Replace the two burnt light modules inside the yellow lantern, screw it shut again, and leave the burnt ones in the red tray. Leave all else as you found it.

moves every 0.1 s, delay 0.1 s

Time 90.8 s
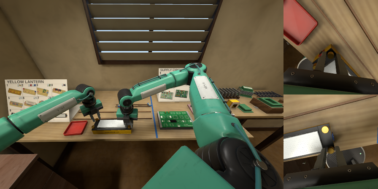C534 R481621344500600500599500485025e568546367 L426622357500600500583500556025e385565273

R500499499500560500500 L500500499500560501500
R500499499501556500500 L500500499500556500500
R500499499501534500500e497498500 L500499498500534500500
R499499498500512500500 L500499498500512500500
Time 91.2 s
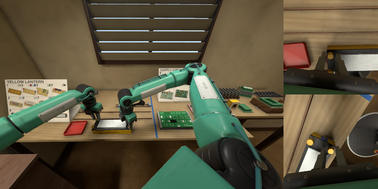C534 R481621344500600500556500417025e568546366 L426622357500600500597500476025e385564273

hold
hold
hold
hold
R500499499500500500489 L500499499500500500489
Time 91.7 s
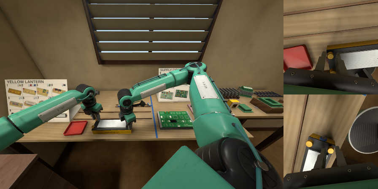C534 R481621344500600500552500415025e568545366 L426622357500600500596500472025e385564273

hold
hold
L500499498500500500496
R500499499500487500500 L500499498500487500500
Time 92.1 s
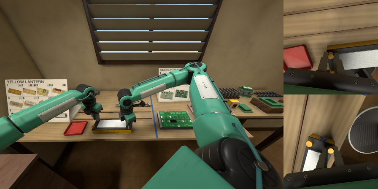C534 R481621344500600499552499415017e568545367 L426622357500600500596500472016e386564273

R500499499500463500496 L500499498500463500500
R500499499500446500500e501502501 L500499498500446500500
R500499499500441500500 L500499499500441500500
R500499499500440500500e498500500 L500499499500441500500
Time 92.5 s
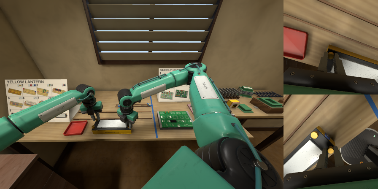C534 R481621343500600500591500458017e568546367 L426622357500600500596500530016e385564273

R500499499500440500500 L500499499500440499500
R500499499500441500500 L500499499500440499500
R499499499500441500500e499502501 L500499499500441500500
R499499499500440500500 L500499499500441500500
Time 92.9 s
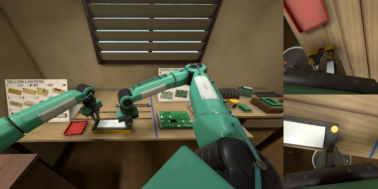C534 R482621344500600500590500544017e569546367 L426622357500600500536500593016e386564273

R499499499500440500500e498499500 L500499499501440500500
R499499499500441500500 L500499499501440500500
R499499499500440500500 L500499499500440499500
R499499499500440500500e499502501 L500499499500440499500
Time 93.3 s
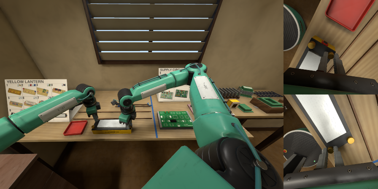C534 R482621344500600500521500598017e569546367 L426622357500600500450500587016e385565273

R499499499500441500500 L500499499500441500500
R499499498500440500500 L500498499500441500500
R499499498500440500500e497501500 L500498499500441500500
R499499498500441500500 L500498498501440500500
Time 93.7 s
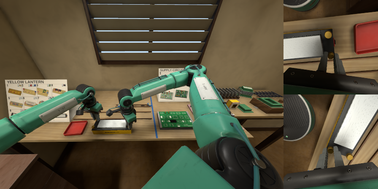C534 R482621344500600500436500577017e569548367 L426622357500600499401500515016e386565273

R499499498500441500500 L500498498501440500500
R499499498499440500500e497501500 L500499498500440499500
R500499498499440500500 L500499499500440499500
R500499498500440500500 L500498499500441499500
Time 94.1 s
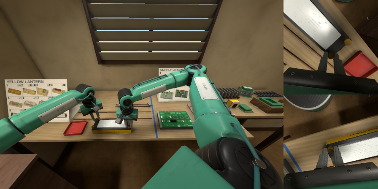C534 R481621344500600499400500499017e569547367 L426622357500600500427500432016e385566272

R500499498500440500500e499501501 L500498499500441500500
R500499498500441500500 L500498498500440500500e502506501
R500499498500441500500 L500498498500441499500
R500499498500440500500e499501500 L500499499500441499500
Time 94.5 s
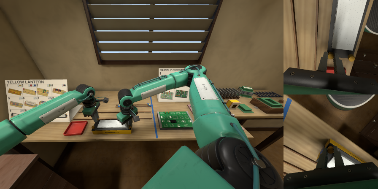C534 R481621344500600500438500421017e569548367 L426622357500600500507500400016e386567273

R500499499500440500500 L500498499500440500500
R500499499500454500510 L500498499500453500510
R500499499500478500508 L500498499500478500508
L500499498500494500500
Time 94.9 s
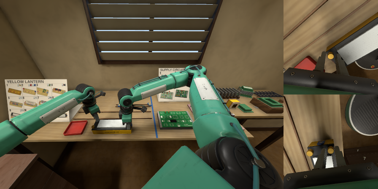C534 R481621344500600500508500400027e569549367 L426621357500600500573500432026e386569273

hold
R500499499500514500500 L500500499500514500500
R500499499500537500500e498497500 L500499499500538500500
R500499499500554500500 L500499499500554500500
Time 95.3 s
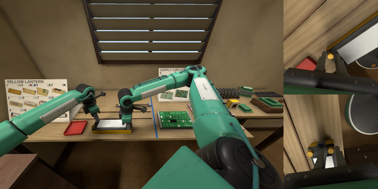C534 R481621344500600500494499400025e569549367 L426622357500600500563500422024e386569273

R500498498501559500500 L500499498500559500500
R500499498500559499500e499499501 L500499498500559500500
R500499499500560500500 L500499499501560500500
R500499499501560500500e498498500 L499499499501560500500
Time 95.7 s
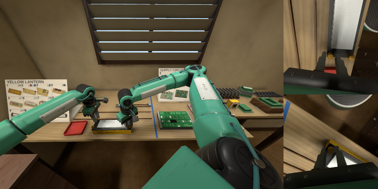C534 R481621344500600499420499441025e569548367 L426622357500600500480500402024e386568273

R500500498500560500500 L500499499500560501500
R500499499500559500500e498499500 L500499499500559501500
R500499499500559500500 L500499499501559500500
R500499499501560500500e496497500 L500499498501560500500
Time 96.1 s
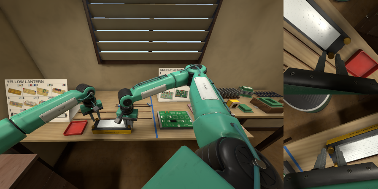C534 R481621344500600500403500526025e569548367 L426622357500600500411499454024e386566273

R500499499500560500500 L500499498500560500500
R500498499500559500500 L500499499500560500500
R500499499500559500500e497498500 L500499499500559500500
R499499499500560500500 L500499498500559500500
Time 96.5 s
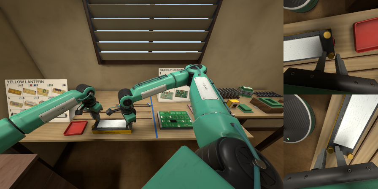C534 R481621344500600500460500592025e569548367 L426622357500600500409500541024e385566273

R499499498500560500500 L499499498500560500500
R501500498500560500500e499500500 L499499499501560500500
R501499499500560500500 L500499499501560500500
R500498499500560500500 L500498499500560501500
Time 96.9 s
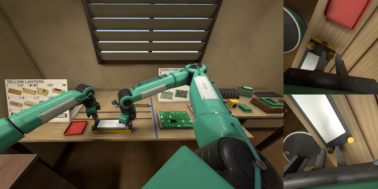C534 R481621344500600500547500588025e569547367 L426622357500600500475500597024e385565273

R500499499500559500500e497498500 L500498499500559501500
R500500499501559500500 L500499499500559500500
R499499499501560500500 L500500498500560500500
R499499498500560500500e498498500 L500500498500560500500
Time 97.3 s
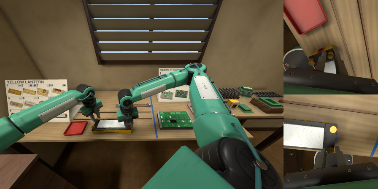C534 R481621344500600500598500519025e568546367 L426622357500600500560500580024e385564273

R500499499500559500500 L500499499500560500500
R500499499500559500500 L500499499500559500500
R500499499501560501500e499498500 L500499499501559500500
R500499499501546501500 L500499498501546500500
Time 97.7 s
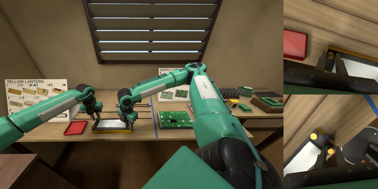C534 R481621344500600499576499435025e568545367 L426622357500600500600500503024e386564273

R500498498500522500500 L500499498500522500500
L500499499500506500500
L500499499
hold
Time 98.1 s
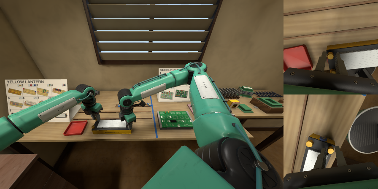C534 R481621344500600499552500415025e568545366 L426622357500600500596500471024e385564273

R500499499501500500489 L500499498500499500490
hold
R500499499500500500500 L500499499
L500499499500500500496
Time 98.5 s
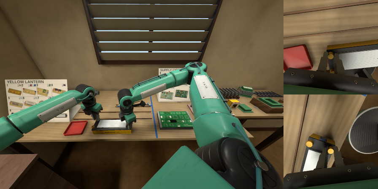C534 R481621344500600500552500415017e568545366 L426622357500600500596500472017e385564273

hold
R500499499500500500496
R500499499500487500500 L500499499500487500500
R500499499500463500500 L500499499500463500500
R500499499500446500500e498502500 L500499499500446500500
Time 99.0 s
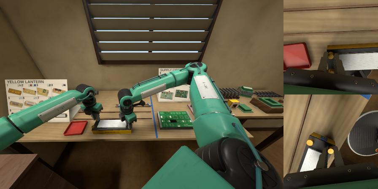C534 R481621344500600500565500424017e568545367 L426622357500600500599500487016e385564273

R500499499500441500500 L500499499500441500500
R500499499500441500500e497501500 L500499499500441500500
R500499499500440500500 L500499499500441500500
R500499499500440499500 L500499499500441499500
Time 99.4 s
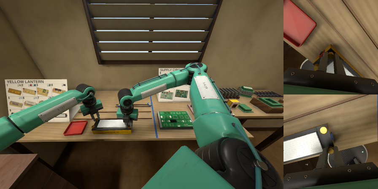C534 R481621344499600500600501501017e569546366 L426622357500600500573501568016e386564273

R500499499500440499500e498502501 L500499499501440499500
R500499499500441500500 L500499499501440500500
R500499499500441500500e498500500 L500499499500441500500
R500499499500440500500 L500499499500441500500
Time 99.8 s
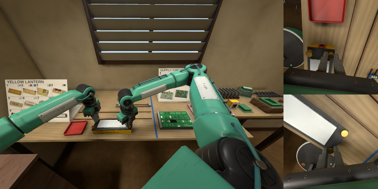C534 R481621344499600500561501579017e569547367 L426622357500600500492500600016e386565273

R500499499500440500500 L500499499500440500500
R500499499500440500500e497500500 L500499499501440500500
R500499499500441500500 L500499499501440500500
R499499499500441500500 L500499499500440499500
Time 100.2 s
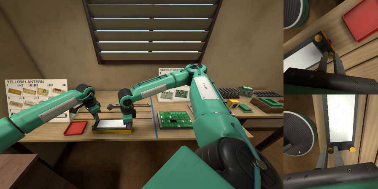C534 R481621344500600499476500597017e569547367 L426622357500600500418500557016e386565273

R500499499500440500500e496502500 L500499499500440499500
R500499499501440500500 L500499499500441500500
R500499499501440500500 L500499499500441500500
R500499499500441500500e497501500 L500499499500441500500
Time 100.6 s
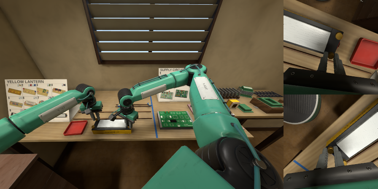C534 R482621344500600500409500542017e569547367 L426622357500600500404500471016e386566273

R500499499500441500500 L500499499500440500500
R499499498500440500500e499501501 L500499498500440500500
R500499498500440500500 L500499498500441500500e501505500
R500499499500441500500 L500499499500441499500
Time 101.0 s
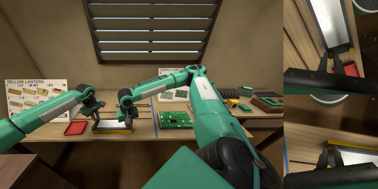C534 R481621344500600500411500455017e569548367 L426622357500600500463500407016e386566273

R500499499500441500500e498501500 L500499499500440499500
R499499499500441500500 L500499499500440500500
R500499498500440500500e497499500 L500498498500441500500
R500499499500454500510 L500498498500454500510
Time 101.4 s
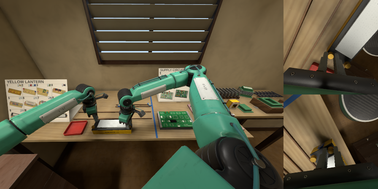C534 R481621344500600500479500402017e569548367 L426622357500600500550500413016e386568273

R500498499500478500508 L500498499500477500509
R500499499500494500500 L500499499
hold
hold
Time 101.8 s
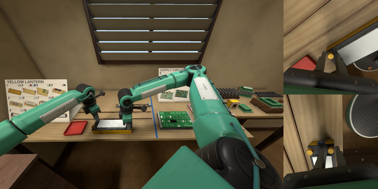C534 R481621344500600500510500401025e569548367 L426622357500600500574500433025e386568273

hold
R500491499
R502483499500504500500 L500497499
R505484499500521500500 L501490498
R509490500500540500500 L505483497500503500500
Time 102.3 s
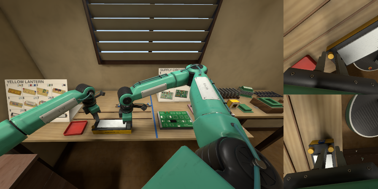C534 R482618344500600500508500400025e570547366 L426621357500600500574500433025e386568273

R511495501500551500500e512498497 L522485493500519500500
R512497501501555500522e510495496 L541491489500536500500
R513497501501557500500e512498496 L551495486500544500500
R513497501500557500500e513501496 L550497486500543500540
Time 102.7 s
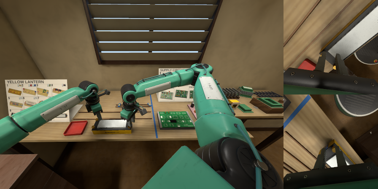C534 R486615344500600500442500419033e575546365 L436616355500600500553500415025e388565275

R513498501500557500500e513501496 L538498489500534500540
R512498501500557500500e513502496 L524499493500522500540
R512498501500557500500e512501495 L511499496500510500525
R513498501500557499500e513500495
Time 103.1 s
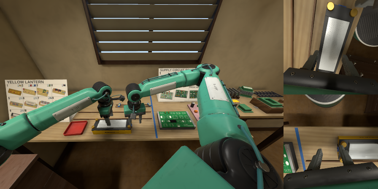C534 R492615345499600500400499491047e581546363 L452616351499600500504500400072e393565278

R513498501500557499500e513501495
R512498501500556500500e513503495 L500498499501500499500
R513498501501556500500e513501494
R513498501501556500500e513502494 L500499498500500500500
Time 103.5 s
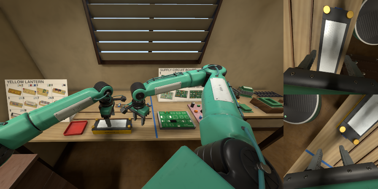C534 R497614346499600499428500570047e588547360 L453616350500600500502500400078e393565279

R513497501500557500500e513504494
R513497501500557500500e513503494
R513498501500557500500e512502493
R512498501500557500500e512503493
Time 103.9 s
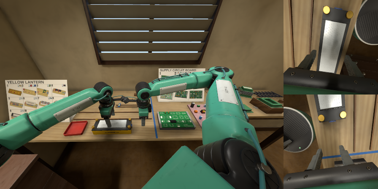C534 R503614347500600500506500600047e594548357 L453616350500600500502500400078e393565279

R512498501500557500500e512503493
R513498501500557500500e512505493
R513497501500555500500e514504492
R512498500500551500500e510504493
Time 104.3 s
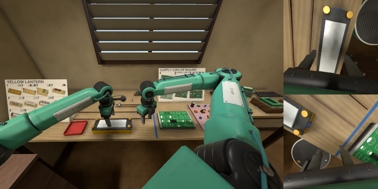C534 R509613348500600500579500561047e600549354 L453615350500600500502500400078e393565279

R508498500500540500500e508504495
R505498500500526500500e504501497
R503499499500513500500
hold
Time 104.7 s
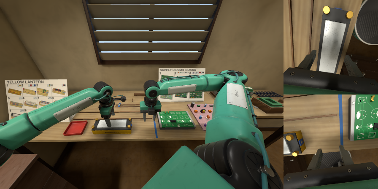C534 R512612349500600500600500505047e604550351 L453615350500600500502500400078e393565279

hold
hold
L500505499
L500511499
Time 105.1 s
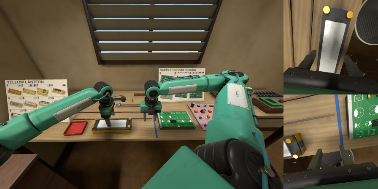C534 R513613349499600499600501501047e605550351 L453616350500600500502500400078e393565279

L500515499
L499516499
L499515499
L500511499
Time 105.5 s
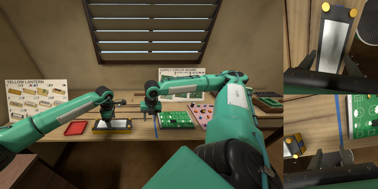C534 R513613349499600499600501502047e605550351 L453623350500600500502500400078e393568278

L500505499
hold
hold
L500499499500499500475
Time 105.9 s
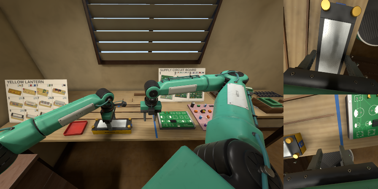C534 R513613349499600499600501502047e605550351 L453625350500600500502500400078e393570278

hold
hold
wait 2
L500499498501500500495
hold
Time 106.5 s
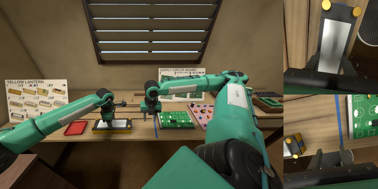C534 R513613349500600499600501502047e605550351 L453625351500600500502500400057e394570278

L500499499500500500500
L500499499
hold
L500497499
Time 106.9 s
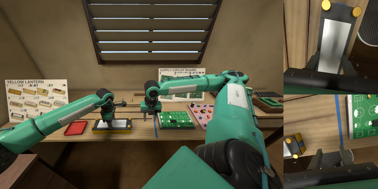C534 R513613349499600499600501502047e605550351 L453625350500600500502500400057e394570278

L500495499
L500492499
L500491498
L500493498
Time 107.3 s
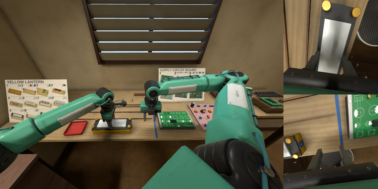C534 R513613349500600499600500502047e605550351 L453624350500600500502500400057e394569278

hold
L500497499
hold
hold
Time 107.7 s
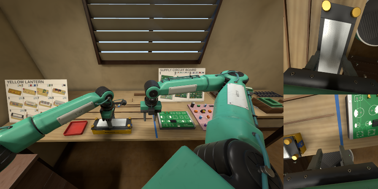C534 R513613349500600499600501502047e605550351 L453622350500600500502500400057e393568278

hold
R493499499 L499492499
R484499499 L498485498
R471498499 L490476496
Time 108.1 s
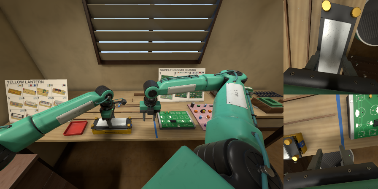C534 R511613349500600499600500502047e604550352 L453620350500600500502500400057e393568278

R460498500 L479472493
R453498500 L460480489
R451498499e447486520 L446491485
R450497499501500500500e445485516 L439496482
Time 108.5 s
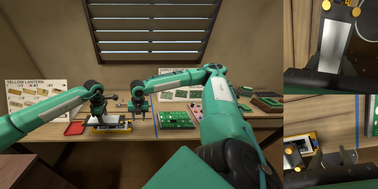C534 R493612349500600499600500502047e586545360 L440612347500600500502500400057e387563274

R451497500 L439496482
R451498500 L439497483
R451498500 L440496483
R453498500 L440497483
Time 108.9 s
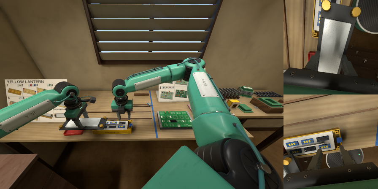C534 R472611350501600500600499502047e564540366 L414611340500600500502500400057e372563260

R457498500e456497502 L439496482
R468499499e467497500 L439496482
R480498499 L439496483
R492499499 L439497483
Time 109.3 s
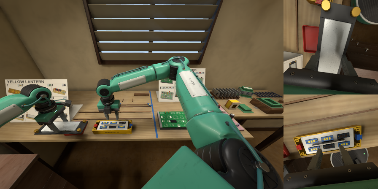C534 R456611351501600500600499501047e546538368 L388610333500600500502500400057e362562245

R499499500 L440496484
R501499500 L440496484
L440496483
L439497483
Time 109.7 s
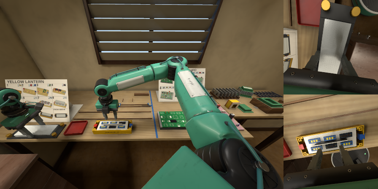C534 R454611351500600500600500502047e543538367 L361609326501600500502500400057e356562234

L441497484
L448497486
L456496488
L470497492
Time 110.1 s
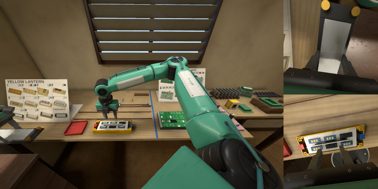C534 R454611351500600500600500502047e544538368 L336609320501600500502500400057e354561228

L483497495
L494498497
hold
hold
